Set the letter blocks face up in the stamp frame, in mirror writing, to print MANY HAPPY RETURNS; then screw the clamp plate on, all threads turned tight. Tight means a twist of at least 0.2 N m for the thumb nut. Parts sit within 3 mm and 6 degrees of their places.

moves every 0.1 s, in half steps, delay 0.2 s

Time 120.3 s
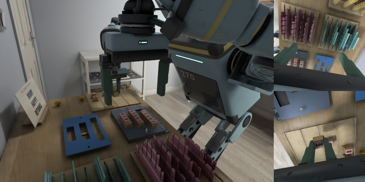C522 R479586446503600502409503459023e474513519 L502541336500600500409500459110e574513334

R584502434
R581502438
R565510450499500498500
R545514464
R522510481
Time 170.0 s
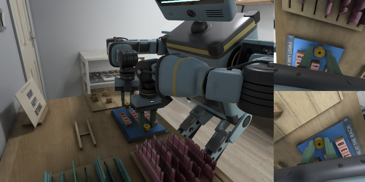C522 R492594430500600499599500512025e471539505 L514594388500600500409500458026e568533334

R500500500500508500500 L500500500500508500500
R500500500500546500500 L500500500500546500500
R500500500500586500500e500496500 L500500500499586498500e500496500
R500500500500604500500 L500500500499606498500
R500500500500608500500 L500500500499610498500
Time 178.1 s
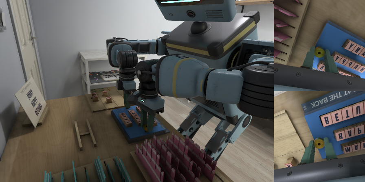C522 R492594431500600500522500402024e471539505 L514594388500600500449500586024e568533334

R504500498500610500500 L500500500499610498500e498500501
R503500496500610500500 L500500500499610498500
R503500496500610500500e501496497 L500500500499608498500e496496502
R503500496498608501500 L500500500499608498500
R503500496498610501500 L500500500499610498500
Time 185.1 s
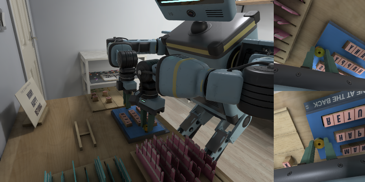C522 R492594431500600499529499404024e471539505 L514594388500600500443500582024e568534334

R502500499500604500500 L498500501498604496500
R502500499500604500500 L498500501498604496500
R503500496500604500500 L498500501499606498500
R503500496500604500500e500496496 L498500501499606498500e500498500
R503500496500604500500 L498500501501604497500
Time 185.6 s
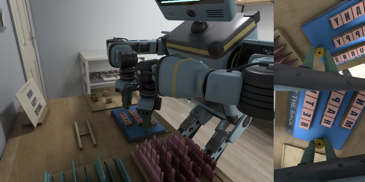C522 R492594431500600499429500429024e471540505 L514594388500600499546500589024e568534334

R501500497500604500500 L499500503501604497500
R501500497500606500500 L499500503502606499500e500500500
R501500497498606501500 L499500503501606497500
R500500496498604501500 L501500502499604498500
R500500496500604500500e501496497 L501500502501606497500e500498500
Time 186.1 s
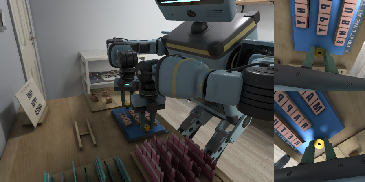C522 R493594431500600500402500519024e471540505 L514594388500600499599500512024e568534334

R500500496500606500500 L501500502501606497500
R498500496499606503500 L501500502501606497500
R499500498499606503500 L501500502499606498500e498500501
R499500498500606500500 L501500502499606498500
R501500497500606500500 L500500500501606497500
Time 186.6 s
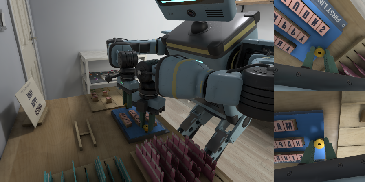C522 R493594431499600500461500592026e471540505 L514594388500600500565500424026e568534334

R501500497500600500500e501496497 L500500500501600497500e500498500
R501500497500564500500 L500500500499564498500
R499500498
hold
hold
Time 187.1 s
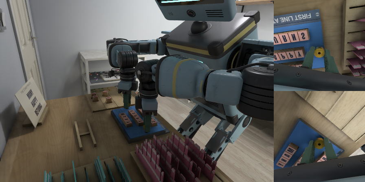C522 R492594431500600500527500596025e471540505 L514594388500600500504500400025e568534334

R501500497498542501500 L500502500500542500500
R501500497498576501500 L500502500500576500500
R501500497500558500500 L500500500499558498500
R499500498500522500500 L500500500499522498500
hold
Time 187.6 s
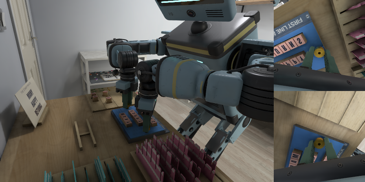C522 R493594431500600499556501583026e471541505 L514594388500600500472500404027e568535334

hold
R498500501500502500510 L500500500500500500510
R498500501500502500507 L500500500500500500507
hold
hold
R500500500500476500500 L500500500501478502500
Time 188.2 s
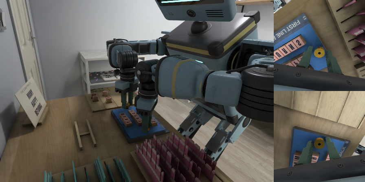C522 R493594431500600500560500580033e471541505 L514594388500600499468500405033e568535334

R500500500500434500500 L500500500501436502500e502494499
R500500500500406500500 L500500500501406502500
R500500500500398500500 L500500500501396502500
R500500500500396500500 L500502500500396500500e498500501
R502500499500394500500e499492503 L500500500500396500500
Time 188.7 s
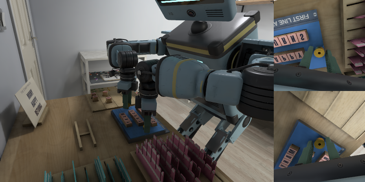C522 R492594431500600500513500599033e471541505 L514594388500600500518500402033e568535334

R500500500500396500500 L500498500499396503500
R499500498500396500500 L500500500499396503500
R500502500500396500500 L500502500501396502500e500500500
R500500500500394500500 L500500500501394502500
R500498500500396500500 L500498500501396502500
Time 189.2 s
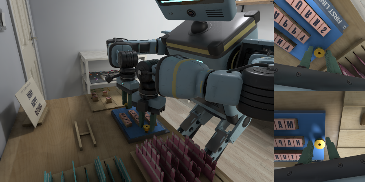C522 R492594430499600500432500573033e471540505 L514595388500600500587500451033e568535334

R500498500500396500500 L500500500501396502500e500498500
R500500500502420499500 L500502500500420500500
R500500500502460499500 L500500500500460500500
hold
hold
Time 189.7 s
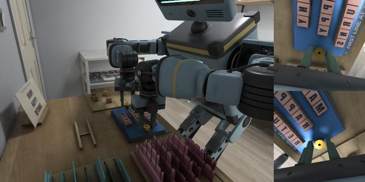C522 R493594431499600500401499490033e471540505 L514595388500600500592500540033e568534334

R500500500500500500481 L500500500500500500481
hold
hold
hold
R500502500498526501500e500494500 L500500500500526500500
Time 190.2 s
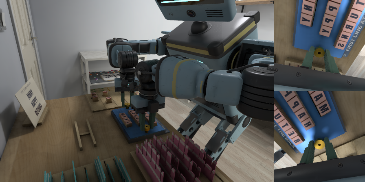C522 R493594430500600500401500485026e471540504 L514595388500600500590500544026e568534334

R500502500498570501500 L500500500499570498500
R501502502500600500500 L500500500499600498500e500496500
R501500502500610500500 L501500502499608498500
R502500499500612500500 L500500500499612498500
R502500499500610500500 L500500500501612497500
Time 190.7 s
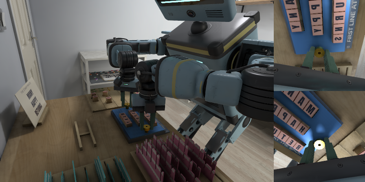C522 R492594431500600500408500538025e471540505 L514595388500600500600500492026e568534334

R502500499500610500500e500498500 L500500500501612497500e500498500
R501500497500612500500 L500500500499610498500
R501500497501586502500 L500500500499586498500
R501500497501542502500 L500502500499542498500
L500502500500512500500
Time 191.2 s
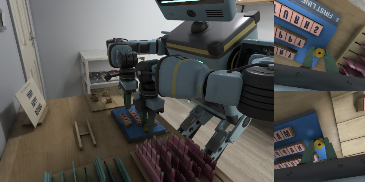C522 R492595431500600499476501597026e471540505 L514595388500600500553500415027e568535334

R499500498
hold
R499500498498522501500 L500500500500522500500
R499500498498560501500 L500502500499560498500e498498501
R499500498500566500500 L500502500499566498500
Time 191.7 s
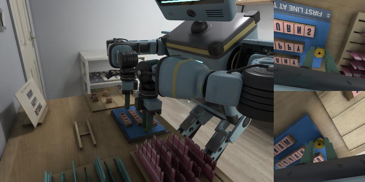C522 R493595431499600500496500600026e471540505 L514595388500600500534500406026e568535334

R499500498500536500500 L498500501500534500500
hold
hold
R501500497500498500520 L500500500500502500520
hold
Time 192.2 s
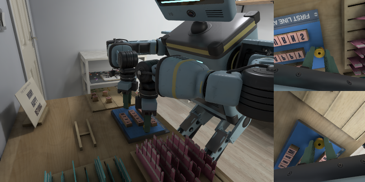C522 R492595431499600500531500595025e471541505 L514595388500600499501499400025e568535334

R500500500
hold
R498494501 L500494500
R500468500 L500468500
R501438502 L500436500
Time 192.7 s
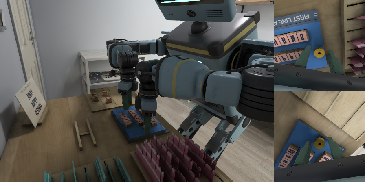C522 R493595430499600500530500595045e471541504 L514595388500600499500499400045e568535334

R501412506500496500500e500448509 L505410497500496500500e506450499
R502398514500492500500e500466504 L513398494502490499500e514444498
R505394524500480500500e502444519 L523394487502480499500e524446495
R505404535502470499500e505434529 L531402481500472500500e533452491
R505414533500472500500e507432534 L529414482500472500500
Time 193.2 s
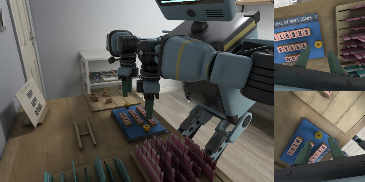C522 R493576432499600499528501596045e471533505 L515576387500600500503500400045e570525333

R506440528499478498500e508450527 L523438487500478500500
R502468514500488500500 L512468492500488500500
R500492504502496499500
hold
hold
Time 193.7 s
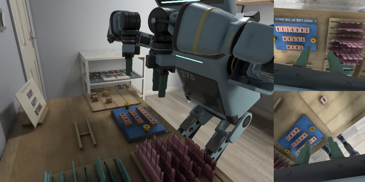C522 R494557439499600499507501600045e473518512 L521557383500600500524500403045e577516332

R500500500
hold
hold
hold
hold
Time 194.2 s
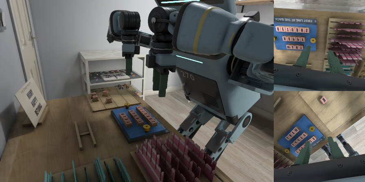C522 R494557439500600500506500600045e473518512 L521557383500600500524500403045e577516332

hold
hold
hold
hold
hold
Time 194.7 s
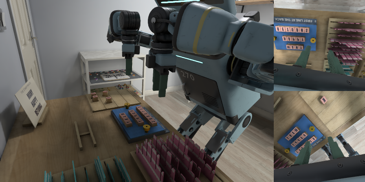C522 R494557439500600500507500600045e473518512 L521557383500600500524500403045e577516332

done
